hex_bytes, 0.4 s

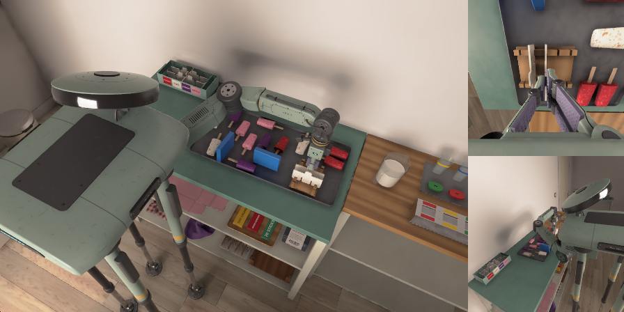R 319 1029 751, 0 100 0, 43 0 90, 2. Base. Camera 1124, 1 79 61, 100 -2 0

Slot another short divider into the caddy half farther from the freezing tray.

8378105B48028027D6FFF800800800
